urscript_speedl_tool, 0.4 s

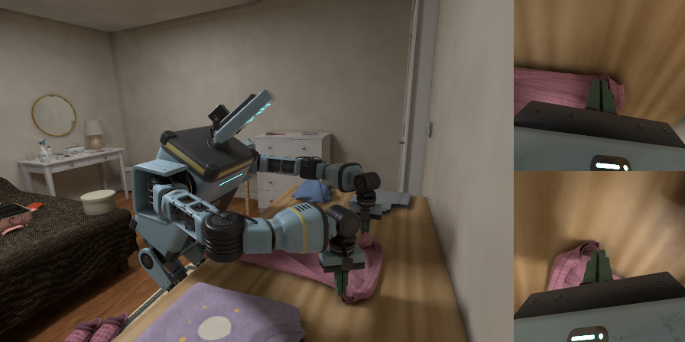R 212 520 693, 1 100 -1, -99 1 -11, 2. L 393 510 1005, 1 100 1, 90 0 -43, 2. Base. Camera 1333, -1 24 97, 100 4 0

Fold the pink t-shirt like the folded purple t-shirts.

speedl(in_tool([0.004, -0.002, -0.016, -0.01, -0.01, -0.04]), a=5) # right
rq_move(255) # right
speedl(in_tool([0.003, 0.002, -0.015, 0.00, 0.00, 0.07]), a=5) # left
rq_move(244) # left
set_base([0.000, 0.000, 0.000])
